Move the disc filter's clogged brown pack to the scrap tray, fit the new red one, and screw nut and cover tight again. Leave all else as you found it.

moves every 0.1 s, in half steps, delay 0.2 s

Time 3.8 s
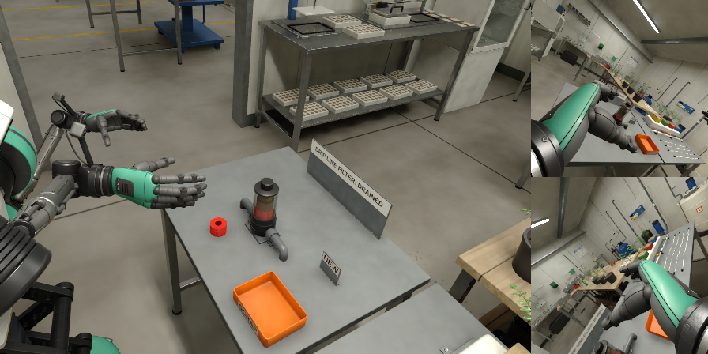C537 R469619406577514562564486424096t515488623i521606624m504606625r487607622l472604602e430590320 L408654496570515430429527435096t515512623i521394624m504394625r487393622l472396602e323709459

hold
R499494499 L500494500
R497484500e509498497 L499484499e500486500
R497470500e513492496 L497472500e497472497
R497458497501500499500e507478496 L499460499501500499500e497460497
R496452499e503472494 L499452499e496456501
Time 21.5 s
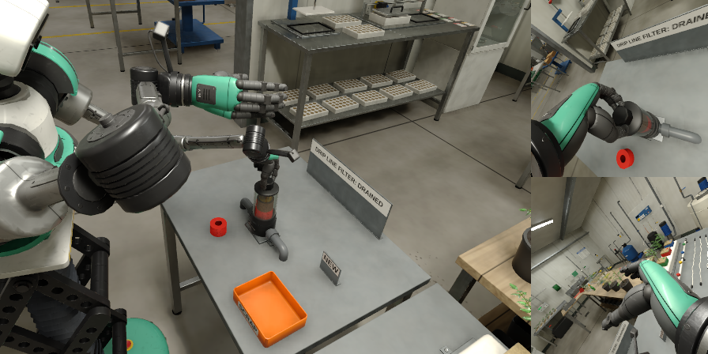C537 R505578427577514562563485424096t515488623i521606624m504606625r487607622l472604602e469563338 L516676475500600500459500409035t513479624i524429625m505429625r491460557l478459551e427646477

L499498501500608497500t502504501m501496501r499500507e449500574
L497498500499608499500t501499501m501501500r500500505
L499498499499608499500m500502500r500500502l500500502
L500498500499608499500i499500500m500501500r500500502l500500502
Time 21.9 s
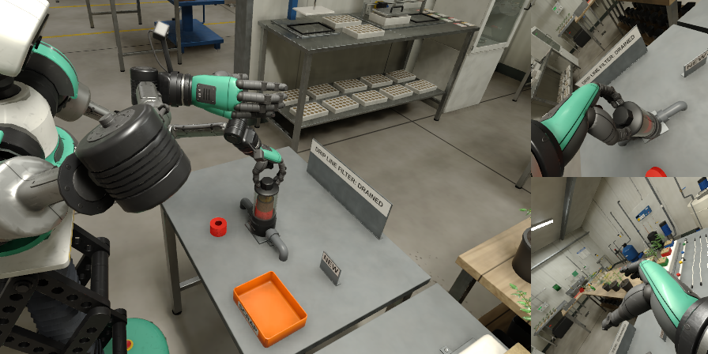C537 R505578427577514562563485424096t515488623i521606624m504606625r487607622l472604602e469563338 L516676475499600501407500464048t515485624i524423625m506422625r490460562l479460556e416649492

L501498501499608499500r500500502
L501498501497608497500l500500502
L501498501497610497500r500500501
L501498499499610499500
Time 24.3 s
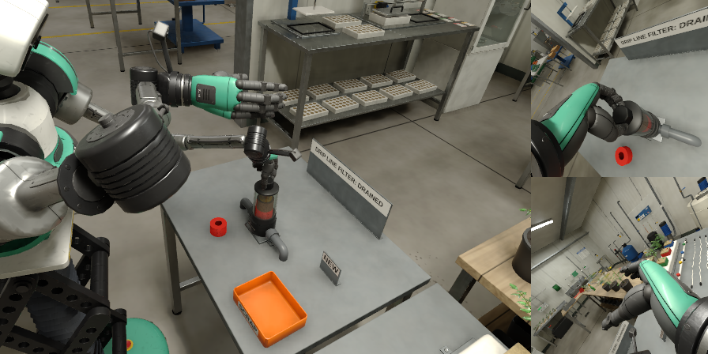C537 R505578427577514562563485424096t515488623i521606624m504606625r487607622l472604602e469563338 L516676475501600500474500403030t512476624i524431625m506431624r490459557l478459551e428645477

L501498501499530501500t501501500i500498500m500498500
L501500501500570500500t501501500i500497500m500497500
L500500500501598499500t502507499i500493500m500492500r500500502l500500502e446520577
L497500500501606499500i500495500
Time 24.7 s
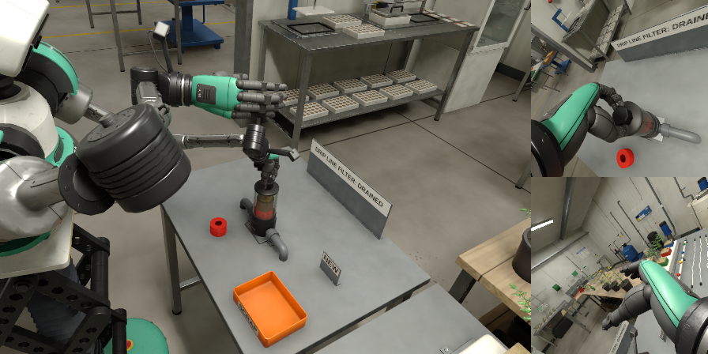C537 R505578427577514562563485424096t515488623i521606624m504606625r487607622l472604602e469563338 L516675475500600499459499409036t513480624i524429625m506429625r491460558l478460552e428645478

L497498503500608500500t502503500i500498500m500497500r499499505l501501505
L499498501499610499500t501499501r500500504l500500503
L500500500499610499500r500501503l500500503
L500498500499608499500r500501503l500500502
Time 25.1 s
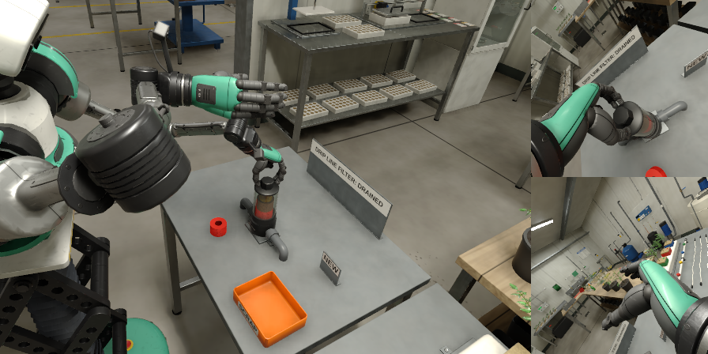C537 R505578427577514562563485424096t515488623i521606624m504606625r487607622l472604602e469563338 L516676475499600501407499464047t515485624i524424625m506423625r490459561l478460556e417648493

L500496500499608499500t500499500
L500498500499608499500
L501500501497608497500r500499501l501500501
L501500499496608499500
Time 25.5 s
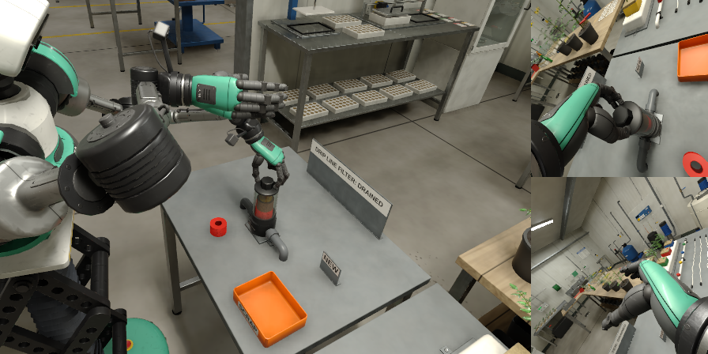C537 R505578427577514562563485424096t515488623i521606624m504606625r487607622l472604602e469563338 L515676475499600501409499542044t515483625i524424625m506423625r490460565l478460558e414643502

L500498497497584500500t500494500i499505501m500505501l501501501
L500498497499538499500t500489500i499510501m500510501
Lt500495500i500505500m500505500
Lt501490498i500502499m500502498r500500499l500500499
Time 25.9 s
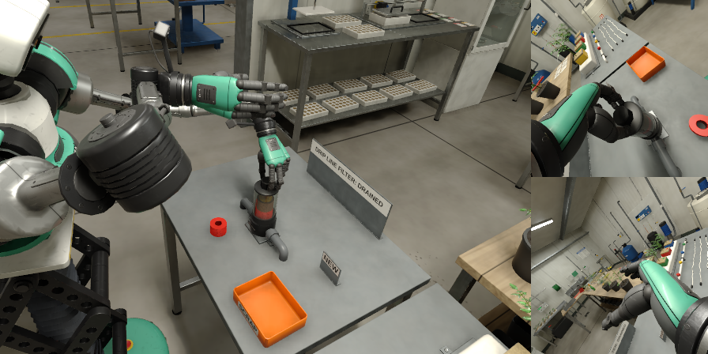C537 R505578427577514562563485424096t515488623i521606624m504606625r487607622l472604602e469563338 L516676475499600500455500589039t515480625i524427625m506426625r490460566l479461560e425634498

L500500500500498500500t502475492i499508497m500507496r500500497l500500498
Lt504462484i498517494m500515493l500500497
Lt504462484i498518494m500516493r500500497
L501498496500476500500t505460483i497522493m499519493r500500497l501499497
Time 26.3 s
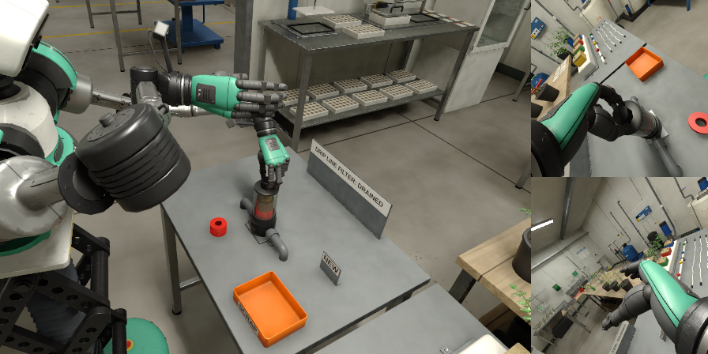C537 R505578428577514562563485424096t515488623i521606624m504606625r487607622l472604602e469563338 L516676476500600500455500589031t515475624i524430625m506430624r490460564l479461558e425634498

L503498497501432501500t505461483r500500497
L501498499501400501500r500500497l501499498
L501498499500390500500r500500497l500500498
L503498500500390500500t505462484i498520494m500516494l500500498
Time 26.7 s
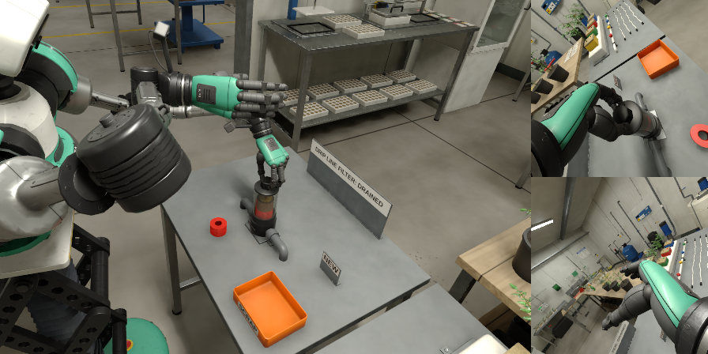C537 R505578427577514562563485424096t515488623i521606624m504606625r487607622l472604602e469563338 L516676476499600501429499570029t515475624i523431625m505432624r490460560l479460555e421637500

L503498500500390500500t505463485i498519495m501515495r500499498l500500498
L503498500500390500500t504464486i498518495m501514495l500499498
L503498500500390500500t504466487i498517495m500513495r499499499
L503498500501388501500t504468488i498515495m499513495r499499499
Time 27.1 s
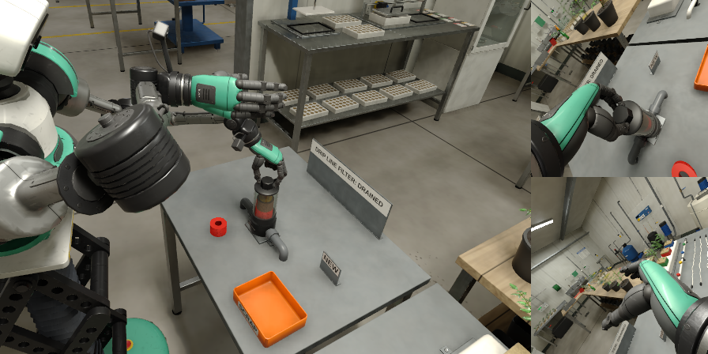C537 R505578427577514562563485424096t515488623i521606624m504606625r487607622l472604602e469563338 L515676475499600500400499497029t515476624i524431625m506432624r491459558l479460552e413644502

L504498501501388501500t505470489i498514496m499512496l500499499
L504498501501390501500t504471490m500511496r500499499
L503498500501390501500t505470490i498513497m500510497r500499499
L503498500501416501500t503484497i499506499m500505499
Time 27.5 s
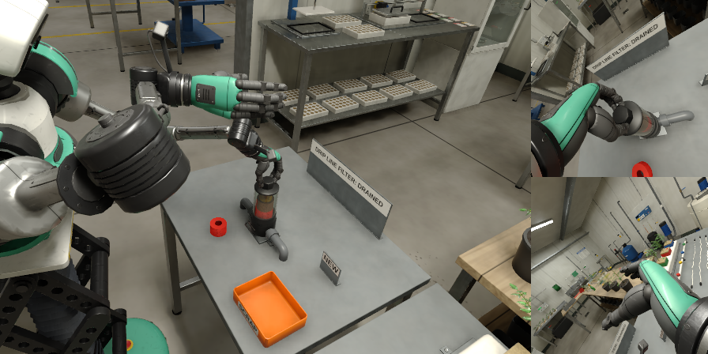C537 R505578427577514562563485424096t515488623i521606624m504606625r487607622l472604602e469563338 L516676475500600499433499425030t514477624i524432625m505432624r490458557l478459551e420647490

L503498500501462501500t501500500i500499500m500501500r500501501
L501498501501494501500t501501500m500499500r500501501l500501501
L501498501500504500500t501501500i500498500
L501498501500528500500t501501500i500498500m500498500
